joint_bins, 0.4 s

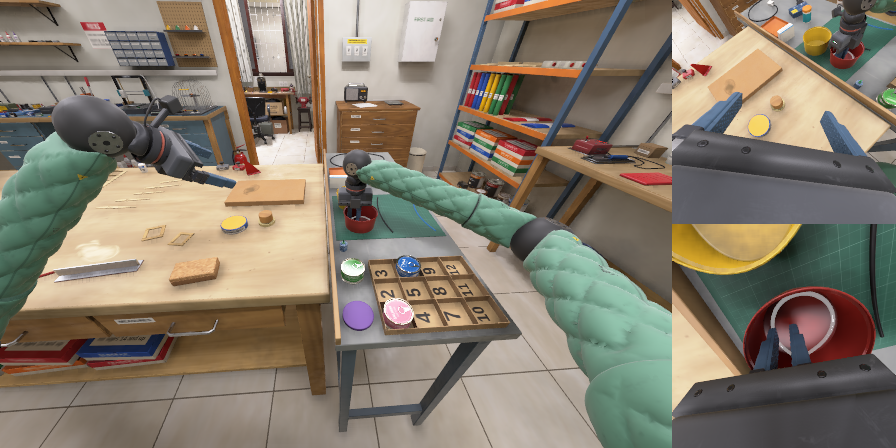R joints 75 30 -72 96 -103 101 65, 821 -65 20, -1 0 -100, -4 -100 0, 16. L joints 46 56 -15 134 -111 84 0, 676 284 279, 70 -40 -60, -67 -65 -35, 110. Torso joints 558. Camera 164 3 491, 80 -1 -60, 0 -100 0

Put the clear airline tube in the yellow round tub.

128 133 129 135 130 129 122 38 128 128 128 128 128 128 128 255 128
